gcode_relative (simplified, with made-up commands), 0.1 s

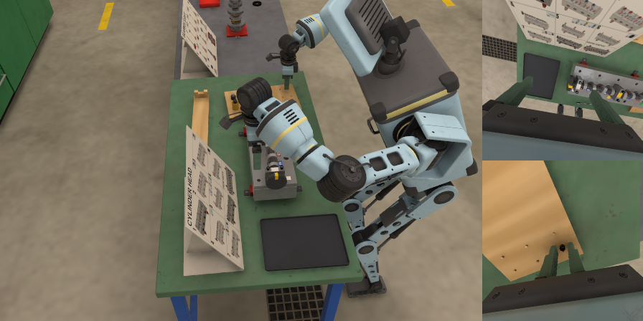R 346 -496 40, 1 0 -100, -13 -99 0, 20. L 550 212 338, 0 0 -100, 0 -100 0, 110. Base. Camera 618 1098 1229, -2 -69 -72, -100 7 -4

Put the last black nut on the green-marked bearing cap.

T1 G91 G1 X0.4 Y0.4 Z-1.8
